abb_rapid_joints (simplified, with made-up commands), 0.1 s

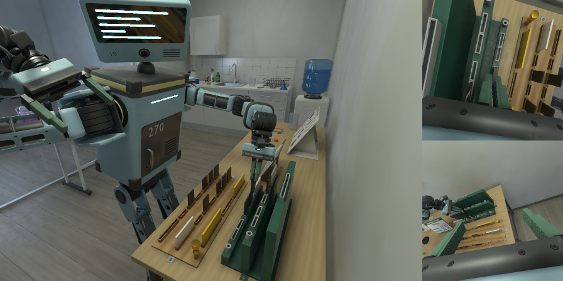R joints 113 116 -41 138 120 -84 -141, 222 -402 519, 74 18 -64, 1 -97 -25, 110. L joints 90 17 -81 81 -91 76 -28, 503 -13 208, -1 -35 -94, -100 0 1, 5. Torso joints 506. Base. Camera 660 -675 632, -42 82 -38, 89 45 -1
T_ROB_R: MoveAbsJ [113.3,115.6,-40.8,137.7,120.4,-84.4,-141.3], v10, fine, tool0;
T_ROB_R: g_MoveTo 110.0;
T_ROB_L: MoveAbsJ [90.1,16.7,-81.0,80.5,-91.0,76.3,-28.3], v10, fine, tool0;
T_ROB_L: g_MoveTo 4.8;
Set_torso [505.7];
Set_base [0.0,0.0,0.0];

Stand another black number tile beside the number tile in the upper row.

T_ROB_R: MoveAbsJ [113.3,115.6,-40.8,137.7,120.5,-84.4,-141.3], v10, fine, tool0;
T_ROB_L: MoveAbsJ [90.9,12.9,-80.4,70.7,-89.9,76.9,-34.4], v400, fine, tool0;
T_ROB_L: g_MoveTo 0.0;
Set_base [-0.1,0.1,0.0];
